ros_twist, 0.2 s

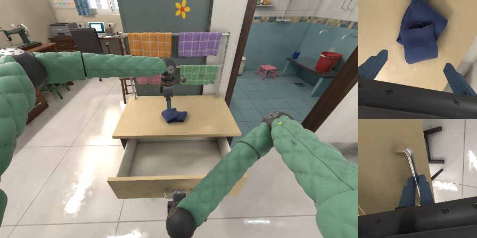R 422 0 689, 66 2 -75, -75 -3 -66, 10. L 844 58 903, 0 0 -100, -100 -8 0, 109. Base. Head 0 39. Camera 150 1 1362, 77 0 -64, 0 -100 0

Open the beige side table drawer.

right_twist: {linear: {x: -0.026, y: 0.001, z: 0.000}, angular: {x: 0.00, y: 0.00, z: 0.00}}
right_gripper: {position: 0.007}
left_twist: {linear: {x: 0.000, y: 0.000, z: 0.000}, angular: {x: 0.00, y: 0.00, z: 0.00}}
left_gripper: {position: 0.109}
cmd_vel: {linear: {x: 0.000, y: 0.000}, angular: {z: 0.00}}
head: {pan: 0.00, tilt: 0.00}
